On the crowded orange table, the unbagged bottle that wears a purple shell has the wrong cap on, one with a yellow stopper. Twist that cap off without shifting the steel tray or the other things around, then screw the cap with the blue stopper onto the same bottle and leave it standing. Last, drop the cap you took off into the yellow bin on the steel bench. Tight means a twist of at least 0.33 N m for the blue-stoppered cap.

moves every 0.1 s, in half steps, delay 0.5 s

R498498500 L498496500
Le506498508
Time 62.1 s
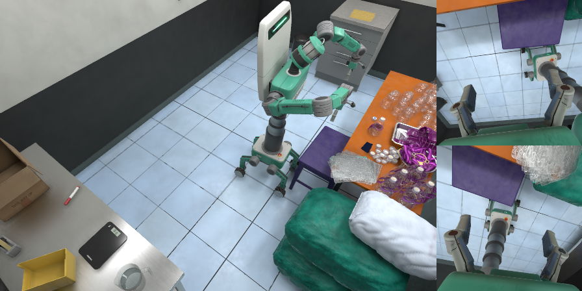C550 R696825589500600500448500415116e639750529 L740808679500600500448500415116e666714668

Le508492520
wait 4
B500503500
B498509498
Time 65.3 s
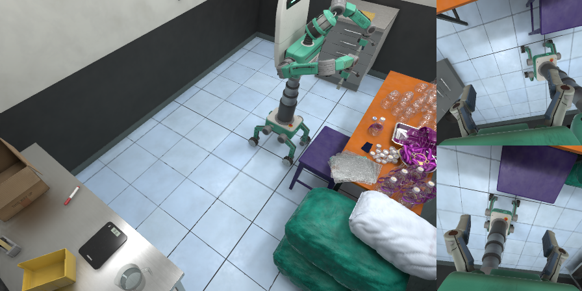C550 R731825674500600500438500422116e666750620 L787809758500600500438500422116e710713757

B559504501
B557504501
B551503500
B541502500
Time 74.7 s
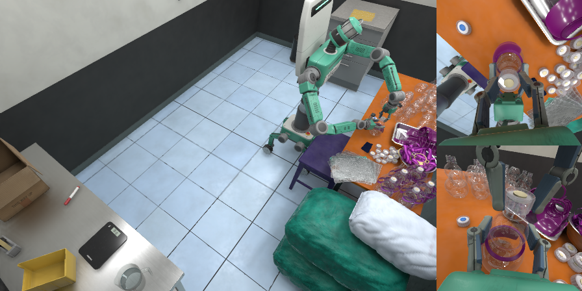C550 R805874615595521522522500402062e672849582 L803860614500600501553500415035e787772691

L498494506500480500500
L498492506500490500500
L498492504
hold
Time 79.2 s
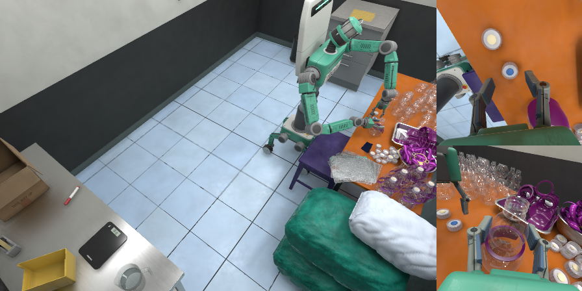C550 R805874614597521508508500400062e669862593 L818886653500600500573500431058e807767709

hold
hold
L500522502e510528498
L500548502
L500554502
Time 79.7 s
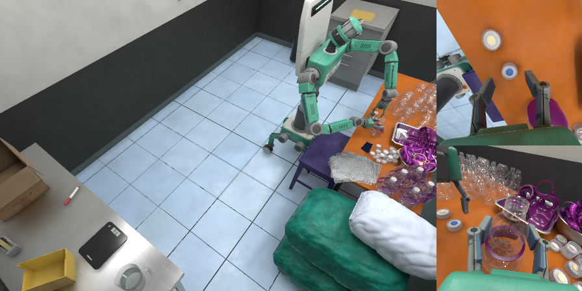C550 R805874614597521508508500400062e669862593 L818885653500600500573500431058e807767709

L498542502498500500460
L498522502498500500460
L500506504500500500460
L500496502500500500460
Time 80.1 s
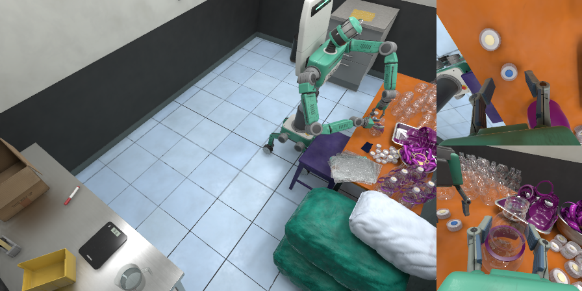C550 R805874614598521508508500400062e669862593 L818889653500600500573500431058e807769708

L500496502500500500463
hold
L500494502
L498472502
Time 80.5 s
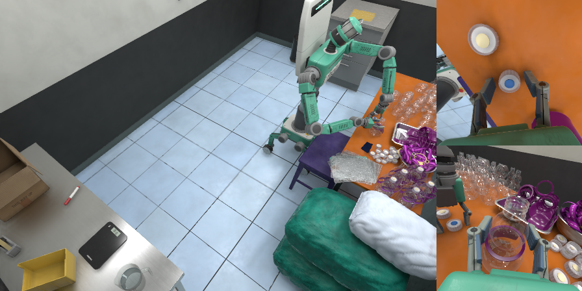C550 R805874614597521508508500400062e669862593 L818897653500600500573500431047e808777706

L498444500500498500500
L496410492500494500500e496446518
L492386482500490500500e490436520
L488376468500482500500e478436512
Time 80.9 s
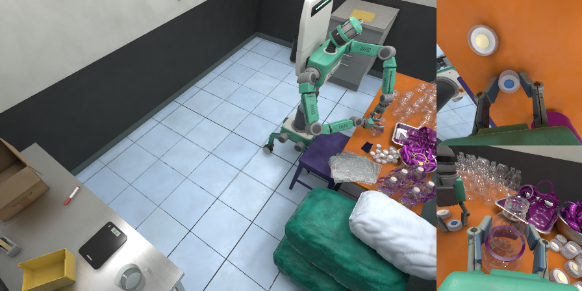C550 R805874614597521508508500400062e669862593 L818897653500600500573500431036e808777706

L482380458500474500500e470446502
L476388444500472500500
L472398430500472502500
L464426412500472502500
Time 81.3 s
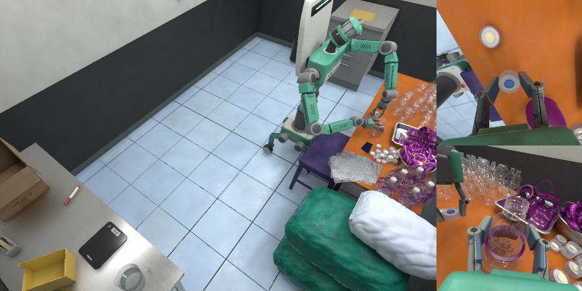C550 R805874614597521508508500400062e669862593 L818883652500600500575500434036e807768708

L460454402500474500500
L466480414500478500500e462550442
L476492438498482500500e476548458
L488498472498488500500e490532476
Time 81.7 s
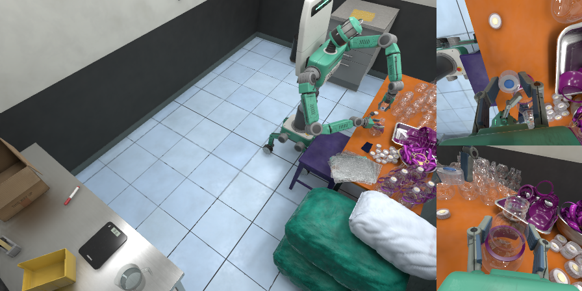C550 R805874614598521508508500400062e669862593 L813855639500600500587500451036e798753708

L496498494
hold
hold
hold
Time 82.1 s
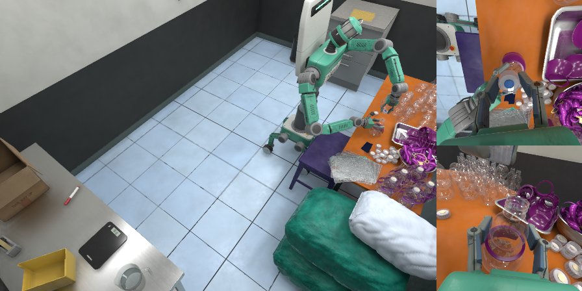C550 R805874614598521508508500400062e669862593 L806849620500600500594501467036e789761697

L500498504
L498502498496500500500
L496510488490500504500
L494518482486500506500
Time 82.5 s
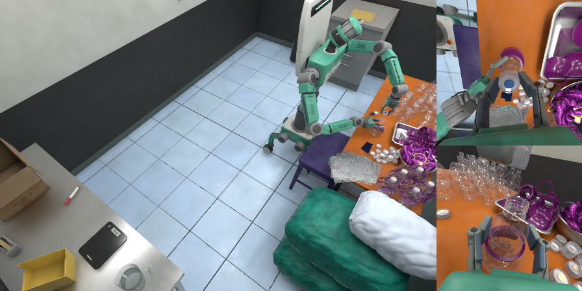C550 R805874614597521508508500400062e669862593 L805849619500600500595500469036e788761696

L496526484486500504500
L496526492490500502500
L498520498
L498510500498500500500
L498504498
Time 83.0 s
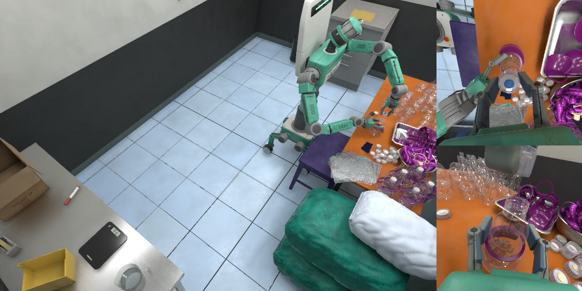C550 R805874614598521508508500400062e669862593 L805851617498600496595501469036e789762696

L498500498502498500500
L498500500508492498500
L498500502512488496500
L498500502514488496500
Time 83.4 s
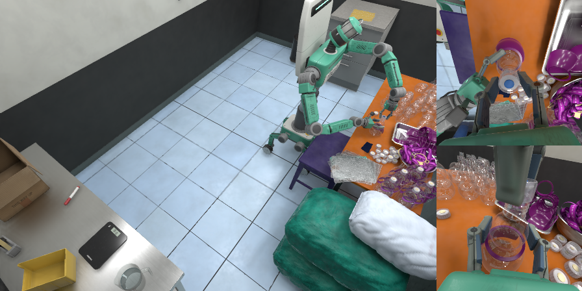C550 R805874614597521508508500400062e669862593 L804857615496599490595500469036e791765696

L500500502512488496500
L500500502506486498500
L500500504500488500500
hold
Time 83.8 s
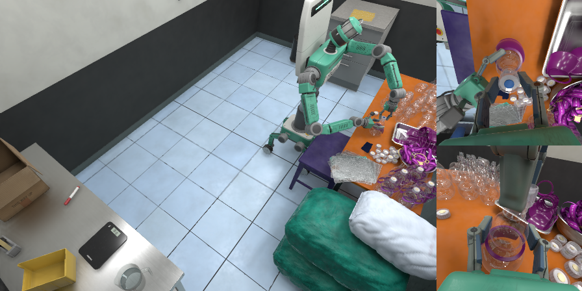C550 R805874614598521508508500400062e669862593 L804857614498600495596500473036e788768693

hold
hold
L498502504
L500508504
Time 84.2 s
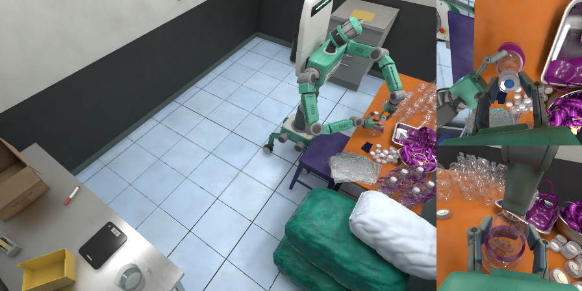C550 R805874614598521508508500400062e669862593 L804858614500600501598500482036e785771690

L500508504
L500502502500502500500
R500498502500498500500 L498502502500512500500
R500498502500496500500 L500502502500526500500
R500498504500492500500 L500502504500550500500
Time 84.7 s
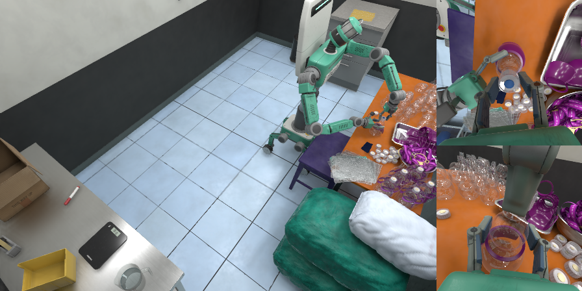C550 R805874614597521508508500400062e669862593 L804858614500600500599500483036e785771691

R502498504500488500500 L500502504500572500500
R502498504500486500500 L500502504500590500500e520522504
R500498506500486500500 L500502504500602500500
R502498506500484502500 L500502504500606500500
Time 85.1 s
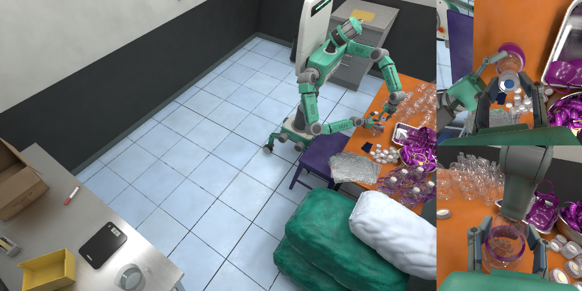C550 R805874614597521508508500400062e669862593 L804860614500600500598500479036e786772690

R502498506500484502500 L500502504500606500500
R500498506500484500500 L500502504500606500500
R500498506500484500500 L500502504500606500500e516526504
R500498506500484500500 L500502504500606500500
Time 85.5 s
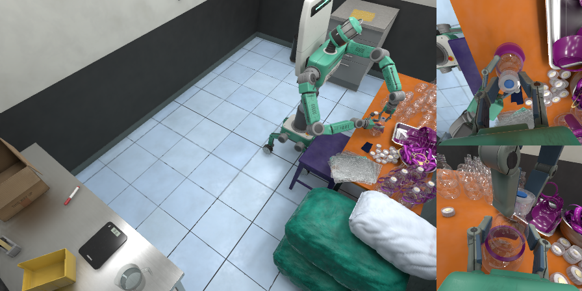C550 R805874614597520515516500401062e670856587 L804860614500600500576500436036e788773691

R500498506500484500500 L502502504500606500500
R500498506500484502500 L500502504500606502500
R500498506500484502500 L500502504500606500500
R500498506500484500500 L500502504500608500500e512528504
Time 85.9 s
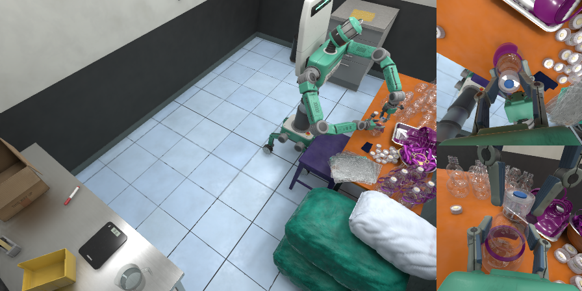C550 R805874614594521526527500404062e673846580 L804860614500600500508500400036e791775693

R498498506500484500500 L500502506500608500500
R500498506500484502500 L502502504500606500500
R500498504500484502500 L502502504500606500500
R500498504500484500500 L500502504500606500500
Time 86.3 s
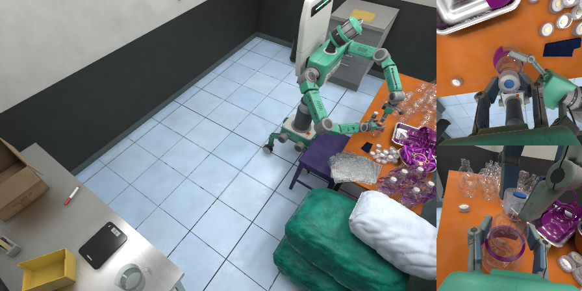C550 R805874614590521538539500408062e679834575 L804860614500600500429500430036e795778694

R498498506500484500500 L500502504500606500500e506528498
R498498506500484500500 L500500504500606500500
R500498504500484502500 L502502504500606500500
R500498504500484500500e532478508 L502500504500606500500
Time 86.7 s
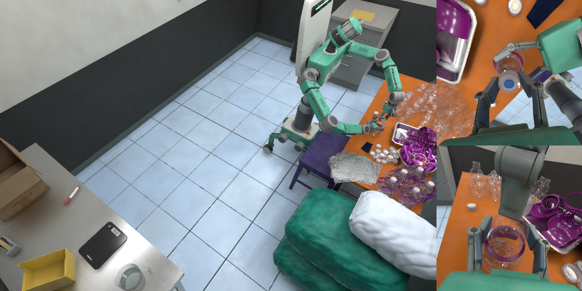C550 R805874614586521547548500412062e682827573 L804860614500600500400500492036e797780695

R500498506500484500500 L500500504500606500500
R500496506500484500500 L500500506500606500500e504526498
R498496506500484502500 L500500504500606500500
R500496504500484502500 L500500504500606500500
